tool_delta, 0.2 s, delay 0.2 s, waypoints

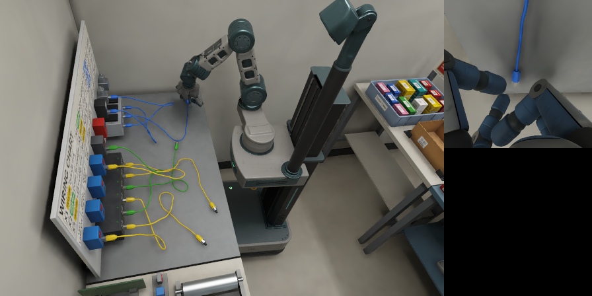R -77 1030 1163, -6 91 41, -80 -29 52, 43, tips 0 -31 128, -24 0 98, 0 30 157, -30 0 157. Base. Camera 1916, 7 77 63, 100 -10 0

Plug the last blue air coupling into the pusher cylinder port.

R498499503500500501499t500500500i500500500m500500500r500500500 B500500500
